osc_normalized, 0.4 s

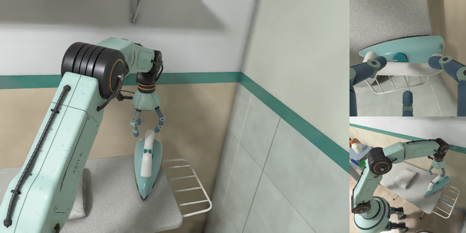R 569 129 1066, 0 0 -100, 100 -3 0, 73, tips 0 -45 146, 38 22 146, -38 22 146. Camera -178 -323 1614, 79 36 -49, 46 -88 10

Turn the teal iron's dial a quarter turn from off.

[0.004, -0.019, -0.044, 0.028, 0.016, -0.002, -0.03, 0.000, 0.000, 0.000, 0.000, 0.000, 0.000, 0.000, 0.000, 0.000]
